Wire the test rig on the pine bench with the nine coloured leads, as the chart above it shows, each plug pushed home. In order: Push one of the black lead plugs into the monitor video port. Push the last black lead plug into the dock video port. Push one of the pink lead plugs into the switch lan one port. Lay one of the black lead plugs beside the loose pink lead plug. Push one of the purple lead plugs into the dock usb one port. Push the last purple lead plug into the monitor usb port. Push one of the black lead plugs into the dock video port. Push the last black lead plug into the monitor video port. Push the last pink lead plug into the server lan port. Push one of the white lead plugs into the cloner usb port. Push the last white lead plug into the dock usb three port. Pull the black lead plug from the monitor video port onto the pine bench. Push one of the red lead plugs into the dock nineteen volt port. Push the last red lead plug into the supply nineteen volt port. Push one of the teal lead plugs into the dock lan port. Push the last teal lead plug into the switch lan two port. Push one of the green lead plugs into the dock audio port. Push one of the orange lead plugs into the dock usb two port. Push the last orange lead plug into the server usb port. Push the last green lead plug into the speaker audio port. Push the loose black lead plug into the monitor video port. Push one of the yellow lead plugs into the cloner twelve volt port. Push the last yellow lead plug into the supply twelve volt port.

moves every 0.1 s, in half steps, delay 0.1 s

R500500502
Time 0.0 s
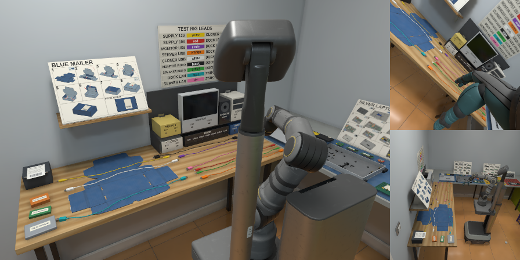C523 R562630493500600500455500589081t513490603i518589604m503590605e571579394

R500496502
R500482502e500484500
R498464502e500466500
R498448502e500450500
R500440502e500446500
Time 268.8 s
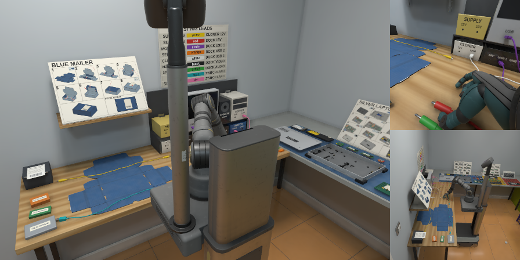C523 R502689553450582471450500586039t514504601i513575601m505536561e509587516

R491510506t499511499i500489499m500500499
R491510506t500519498i501483497m500500497
R492512499t499518497i501484496
R495512495m500500497
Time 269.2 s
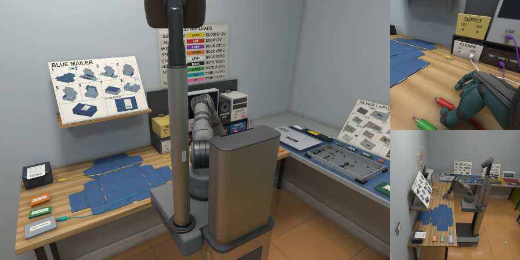C523 R501689554450582471450500587022t516515598i514562598m505536560e508588516

R499508494t498509495i501494494m500500497
R501506494t498505492i501498493
R501506494t497501493i500501494m500500501
R503502493t499499497i500501499m500500504
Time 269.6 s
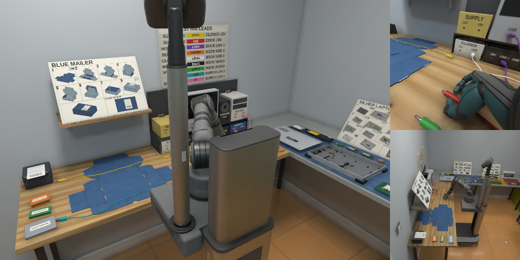C523 R500691552450582471450501586006t515526591i515553590m505536557e508588516

R503500493t499492500i499507502m500500505
R503498495t500495502i499505503m500500504
R503498495t500496501
R503498495
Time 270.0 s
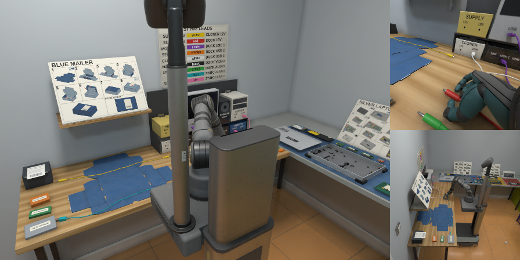C523 R501691551450582471450500587014t514520590i514559591m505536562e509588516

hold
hold
hold
Rt500502499i500498499
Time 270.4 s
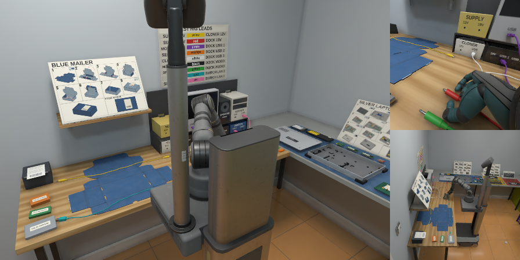C523 R501691551450582471450500586015t514520591i514559592m505536562e509588516

Rt500506499i501494498m500500498
Rt501511497i502489496m500500497
Rt501513496i502488495
R500502500t500497501i499503502m500500502
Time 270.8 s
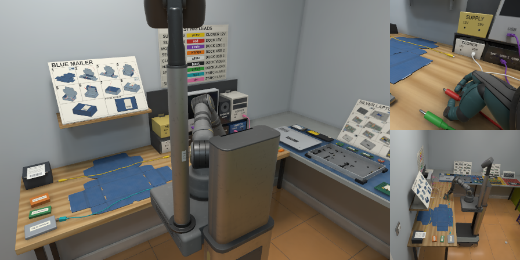C523 R501691551450582471450500586004t515527589i515551589m505536560e509588516

R500506500m500500502
R500508500t499492502i498508503
Rt500496501i500503501m500500502
hold
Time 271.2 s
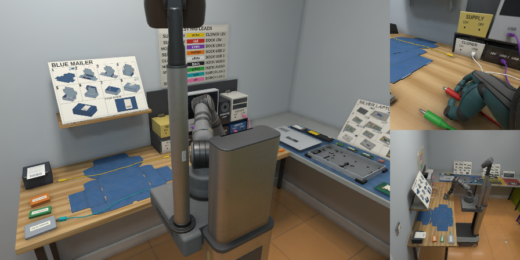C523 R501691551450582471450500586010t515523590i515555591m505536561e509588516

Rt499498501i499503501m500501502
hold
hold
Ri499503502m499500502
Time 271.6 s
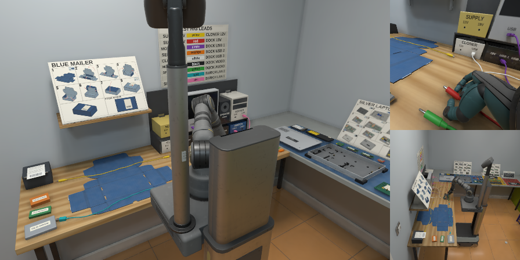C523 R501691551450582471450500586011t515523590i515556591m505537562e509588516

Ri499503502
Rt498497502
Rm500500502
Ri499503502
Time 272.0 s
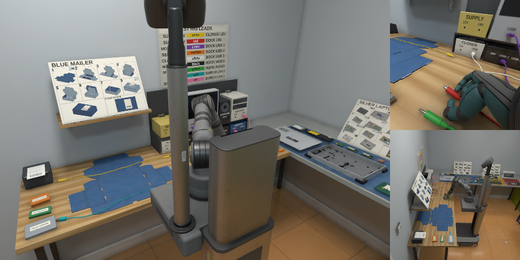C523 R501691551450582471450500586011t515522590i514556591m505536562e509588516

Ri499503502
Rt499502500i500498501m500500501
Rt500504500i501496500
Ri501495500m500501500
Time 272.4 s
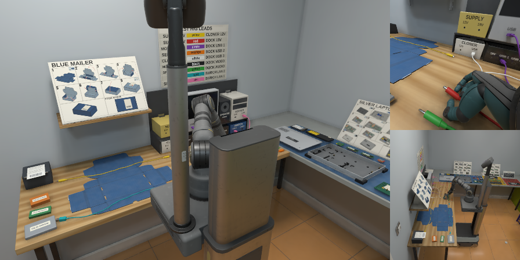C523 R501691551450582471450500587011t515523591i514556592m505536563e509588516

Rt500504500i501495500
Ri500495500
Ri500495500
Rt499497500i500496500
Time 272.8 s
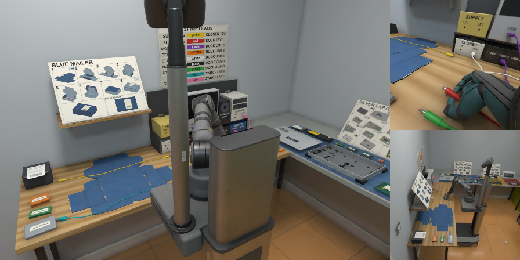C523 R501691551450582471450500586005t516526591i515550591m505537562e509588516

Rt499499500i500499500m500499500
Rt500508496i501493496m500499498
Rt501517491i503487491m500500497
R500500498t502520488i504483488m500500497
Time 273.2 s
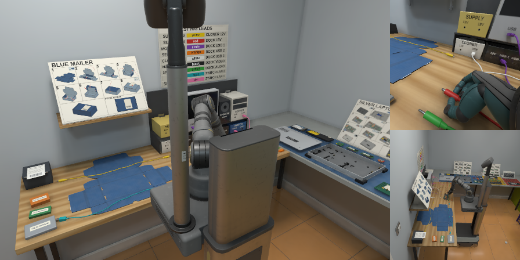C523 R501691551450582471450500586002t516527589i516547590m505536561e509588516

R498482498t501518490i503485490m500500497
R489466494t502518491i504483490
R468456479t501514494i503486493m500500497
R444458461t501509496i502490495
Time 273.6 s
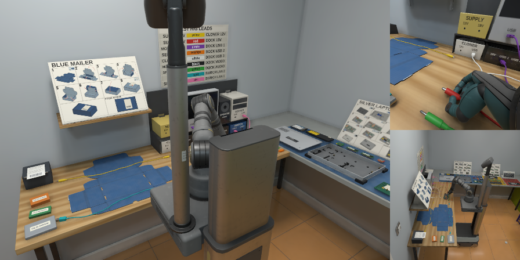C523 R500688550450582471450500587000t515529589i516547591m505537558e508584514

R418466441t501508497i502492495m500500497
R402472428t501510495i502489493e453444455
R391474422500504500500t502513494i503487492m500500498
R400476430500510500500t502515492i502486490m500501498
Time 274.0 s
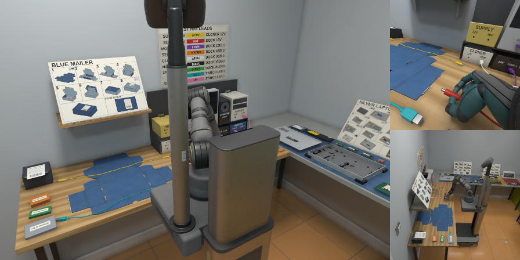C523 R486682540450582471450500587001t515529589i517547591m505537555e500574506

R438480462500518500500t502517490i502484488
R481484497500528502500t503518489i504483487
R517488529498536502500
R537490546498542502500t502514493i503486491m500500499
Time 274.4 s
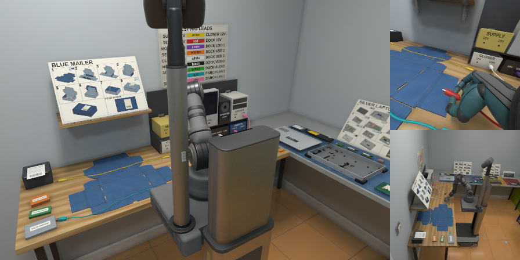C523 R476678534447582478461500592001t515529589i516547591m505538553e498568501

R546492555500546500500t501510496i502490494m500501498
R549494556500548500500t501507497i502492495
R548494554500548500500m501500500
R548492554500548500500t501509496i501490494m500500501
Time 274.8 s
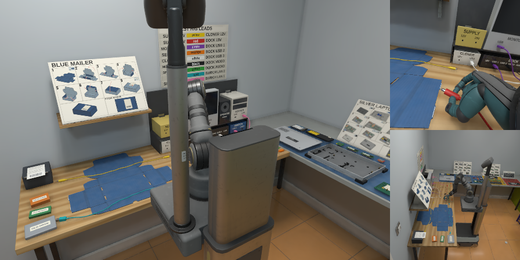C523 R484677544442581493488500599002t515528590i517547591m505539551e500567500

R548492554500546498500t501508497i500491495
R548492554500546498500t502510496i500490494
R546494555500548500500t502512494i499488492
R546494555502548500500t503514493i502487491
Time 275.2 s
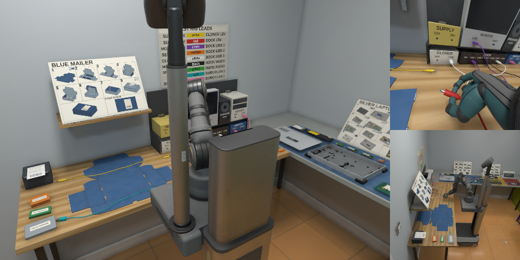C523 R492676554443582509517501599002t515528590i515547591m505538552e501567500

R542494555502548500500t503516491i504485490
R540494554500548498500t503518489i504484488e478506500
R536496555500548498500t502519489i504483487
R531500560500548498500t502519489
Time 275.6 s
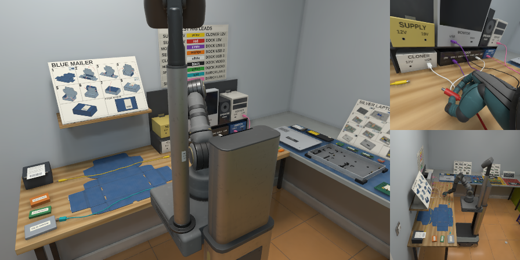C523 R500675564448582525545501590001t516529589i516547591m505538552e498567500

R524504569502546500500
R516512580500546500500
R503520599502544498500
R488530614500542498500
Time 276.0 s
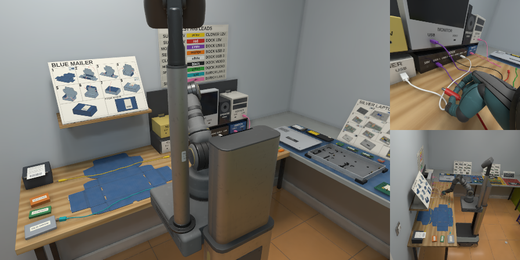C523 R504676577457582539568501574001t516529589i516547591m505538552e491573503

R473536621500536498500
R467536613500532500500
R467530591502524500500
R470522568502518498500
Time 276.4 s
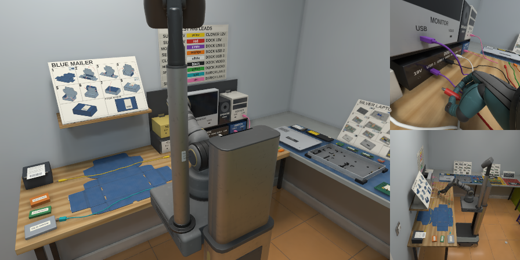C523 R501682597466582546582501557001t516529589i516547591m505538552e479590508

R475514551502512498500
R477508541
R482504534
R486504527t502518490
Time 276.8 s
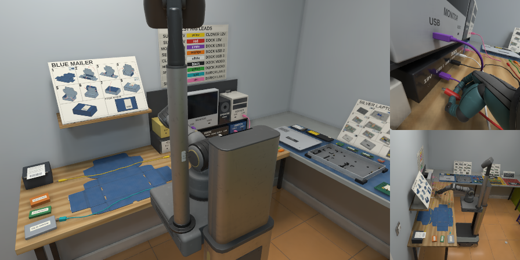C523 R496685607470582549586501551001t516529589i516547591m505538552e472600509

R493502516t502514493i503486490
Rt501509496i502490494m500500499
R500498502502500500500t501507497i502492495
hold
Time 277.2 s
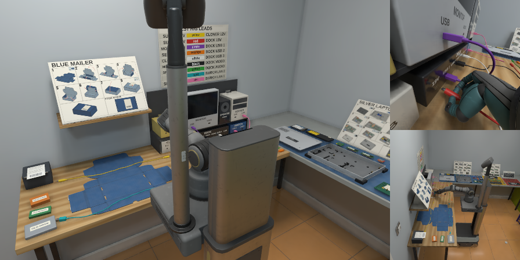C523 R495685609470582549586500551002t516528590i516547591m505538552e472603509

R500500500
R500500500
hold
hold
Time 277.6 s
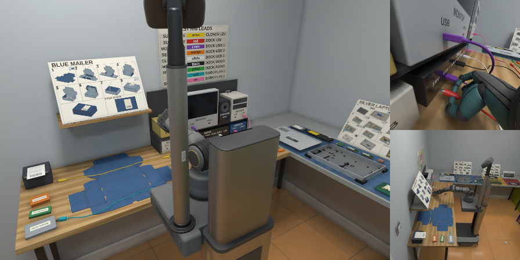C523 R495685609471582550586500551002t515528590i519547591m505538551e472603509

hold
R500500500498502498500t502508497i498491494m500500501
R500500500493502497500
R502500500489504494500
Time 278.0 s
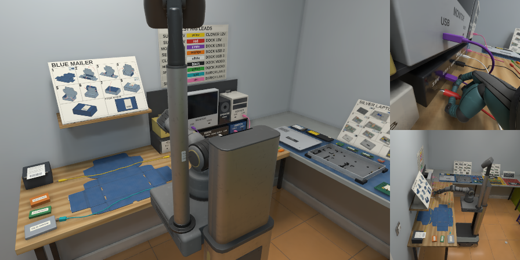C523 R495685609472582549586500550002t515528590i521546591m505538552e471604509

R504500501486508492500
R504500501482510489500
R504502501477512486500t503509496i497491493
R506502499475512484500
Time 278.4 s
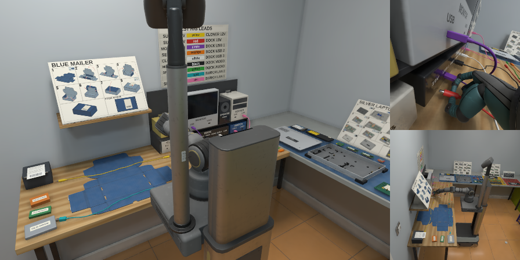C523 R496686609479589541589500546002t515528590i520546591m505538552e469608508

R504502501475512486500
R499500506482510489500i501493496
R496500513489506494500
R496500511493504495500
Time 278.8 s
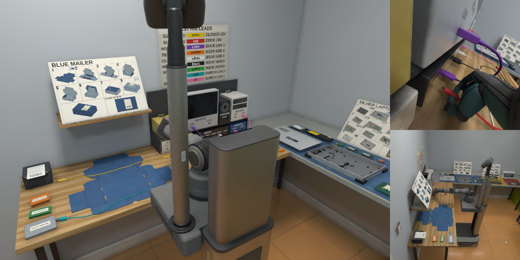C523 R496686610488594531592499540002t517528590i516547591m505538552e471614510

R497500507
Rt499511494i502490494
R499502504496502499500t499513493i502488493
Rt500515492i503487492
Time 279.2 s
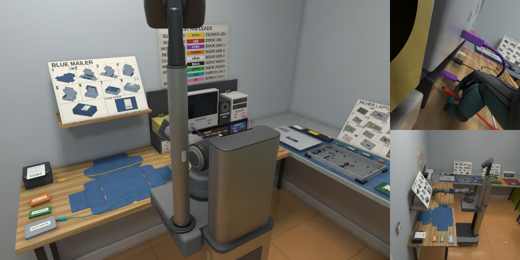C523 R496686610487594532591498541002t516528590i516547591m505538552e472614510

Rt501517491i503485490
Rt502518489i503483488
Rt502519488i504483487
Rt503519489
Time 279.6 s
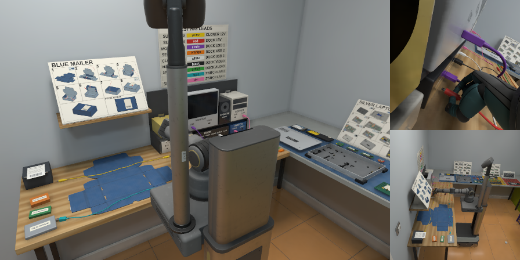C523 R496686611487594532591498542001t515529589i516547591m505538552e472614510

R498500500496502499500
R498500498500500500500
R498500498502496502500
R497500496505494503500t502517490i504484489
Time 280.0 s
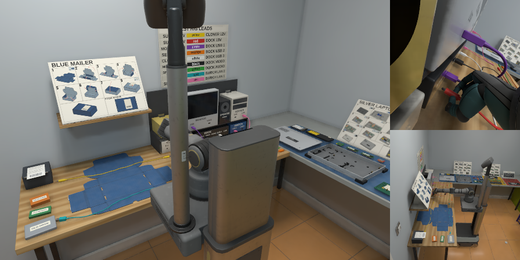C523 R495686611486594532590498543001t516529590i516547591m505538552e471613510

R498498498505492503500t502513493i503487492m500500499
R496498499505492503500t501508496i502491495
R496498501505494503500t501507497i501492496
Ri502492495
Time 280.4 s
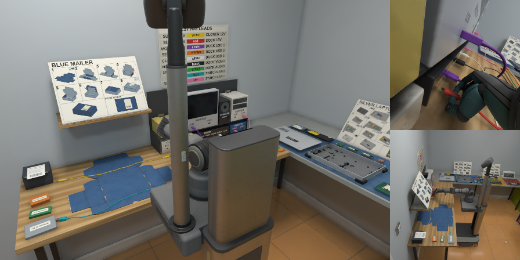C523 R494686610483592535588499547002t516528590i516547591m505538552e470611509

R500500500m500500501
hold
hold
hold
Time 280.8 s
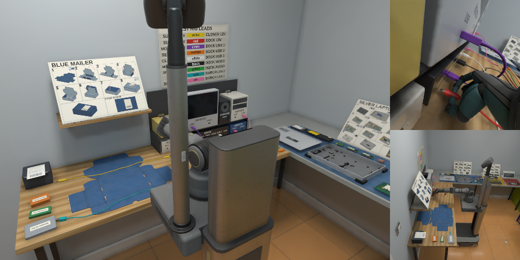C523 R494686610482592535588499547002t515528590i519547591m505538552e470611509

hold
R500498502502500502500t503509496i499492495
R501498504505500503500
R499498508505500503500
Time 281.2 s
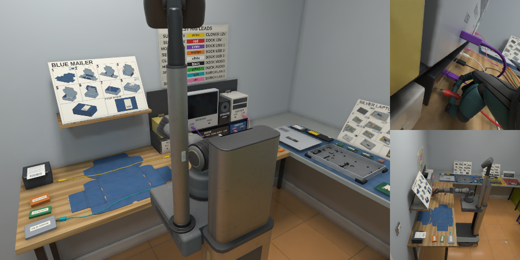C523 R494686611482591536588499547002t516528590i519547591m505538552e470611509

R497500509
R494500511502500502500
R494500511
R495498509
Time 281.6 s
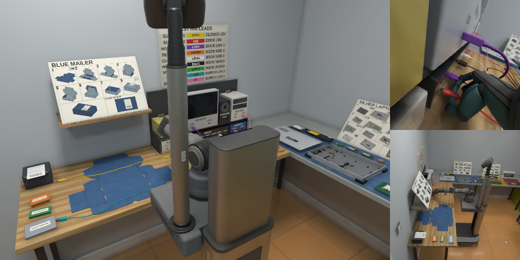C523 R494686612481591538588499547002t516528590i519547591m505538552e471612510

Rt503511495i499489493
Rt503513494i500487491
Rt504515493i501486490
Rt504517491i503485490
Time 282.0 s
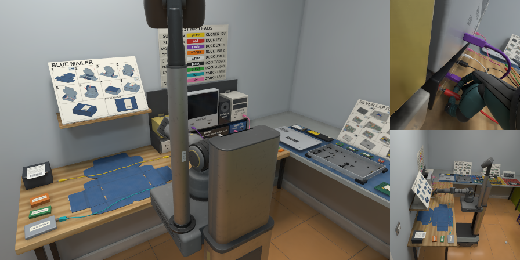C523 R493686613480590538588499547002t516528590i516546590m505538552e471612510

Rt504519489i504485489
Rt504520489i504484489
R501498504502502500500
R499498504502504502500
R497498507504506501500
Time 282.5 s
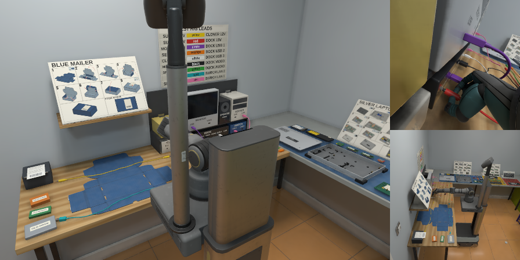C523 R493686613481590538588499547001t516528590i516546590m505538552e471612510

R495498507507508503500
R494498509509510505500
R492498512509512506500
R492498514509512505500
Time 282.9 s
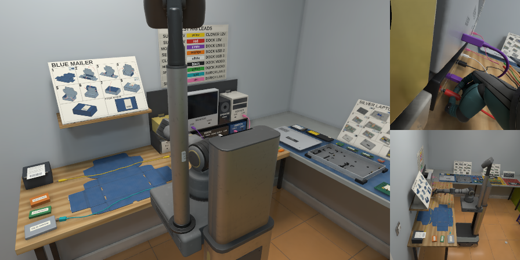C523 R493686613481588543591499542001t515528590i516546590m505538552e470614509

R492498514509510505500
R491498516509508503500
R491498516507508503500
R493500516505506503500
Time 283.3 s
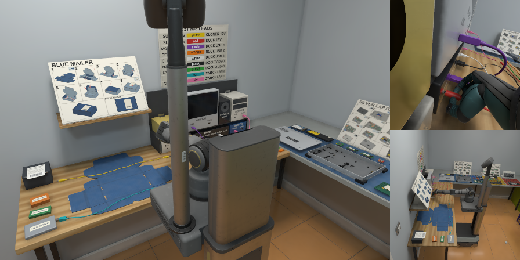C523 R492686614481586548593500537001t514529590i516546591m505538552e469617508

R500500502500500500500t503519488i504483488
hold
hold
hold
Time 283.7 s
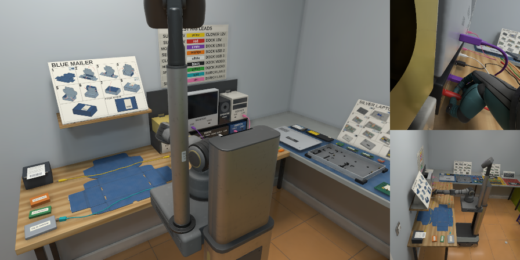C523 R492686615481585549593499536001t513529590i516546591m505538552e469617508

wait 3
Rt503515492i503486491
R500500500t501505498i501495498
Rt500499500i500500501
Rt500499500i500501500
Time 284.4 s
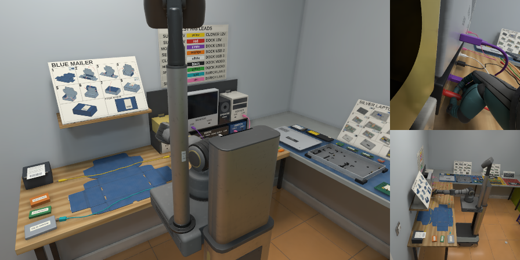C523 R492686615482585549593499536002t513528590i516547591m505538552e469617508

Rt500498500i500501499
Rt500498500i500502499
Rt500494500i499506500m500499501
Rt501495500i499508500m500499505
Rt502498500m500498506
